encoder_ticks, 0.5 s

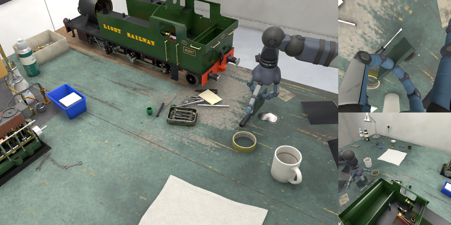R joints 0 63 44 0 -106 -161, 582 0 94, 0 0 -100, -95 32 0, 2, tips 0 -13 133, 113 0 131, 0 5 133, -113 0 131. Torso joints 460. Base. Camera 551 955 849, 30 -68 -67, -93 -35 -6
2048,2759,2549,2044,837,213,2,0,-13,133,113,0,131,0,5,133,-113,0,131,460,0,0,2048

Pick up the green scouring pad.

2049,2649,2699,2045,798,222,0,0,-12,131,113,0,131,0,4,132,-113,0,131,460,0,0,2048
